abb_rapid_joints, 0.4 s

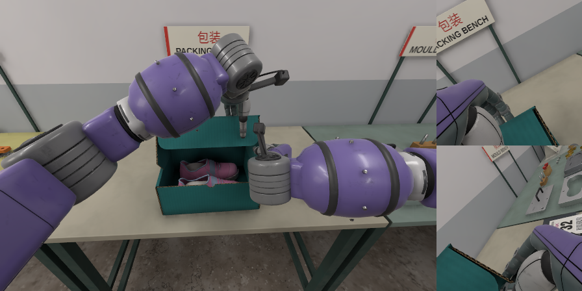R joints 113 38 -101 118 -163 95 4, 605 -118 195, 85 33 -40, 31 -94 -13, 1, tips 13 37 124, 19 53 125, 4 54 125, -13 53 122. L joints 109 7 -65 79 41 -88 66, 632 -64 253, 12 -13 -98, -99 -6 -11, 52, tips 15 -11 124, 21 -77 125, 4 -79 125, -12 -77 121. Torso joints 434. Base. Head 0 33. Camera 174 0 487, 84 0 -55, 0 -100 0
T_ROB_R: MoveAbsJ [112.5,37.6,-100.7,117.6,-163.1,95.0,4.5], vmax, fine, tool0;
T_ROB_R: g_MoveTo 1.4;
T_ROB_R: Set_thumb [13.0,37.2,124.1];
T_ROB_R: Set_index [19.1,53.2,125.0];
T_ROB_R: Set_middle [3.5,54.0,125.2];
T_ROB_R: Set_ring [-13.1,53.3,121.6];
T_ROB_L: MoveAbsJ [109.4,7.4,-64.6,78.6,40.6,-88.4,65.8], vmax, fine, tool0;
T_ROB_L: g_MoveTo 51.7;
T_ROB_L: Set_thumb [14.9,-10.8,124.3];
T_ROB_L: Set_index [21.5,-76.5,124.9];
T_ROB_L: Set_middle [3.9,-78.6,124.7];
T_ROB_L: Set_ring [-12.2,-77.4,121.3];
Set_torso [433.7];
Set_base [0.0,0.0,0.0];
Set_head [-0.2,33.2];

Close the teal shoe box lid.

T_ROB_R: MoveAbsJ [113.9,38.0,-101.5,118.7,-162.2,95.2,5.2], vmax, fine, tool0;
T_ROB_R: g_MoveTo 14.5;
T_ROB_R: Set_thumb [13.9,28.9,123.9];
T_ROB_R: Set_index [19.1,63.7,124.7];
T_ROB_R: Set_middle [3.7,63.7,124.9];
T_ROB_R: Set_ring [-13.0,64.1,121.5];
T_ROB_L: MoveAbsJ [109.3,7.3,-64.7,78.0,40.7,-88.2,65.7], vmax, fine, tool0;
T_ROB_L: g_MoveTo 36.7;
T_ROB_L: Set_thumb [15.9,-18.8,123.9];
T_ROB_L: Set_index [20.5,-75.3,124.9];
T_ROB_L: Set_middle [3.8,-77.5,124.8];
T_ROB_L: Set_ring [-12.2,-76.8,121.4];
Set_torso [432.2];
Set_base [-0.1,-0.1,0.0];
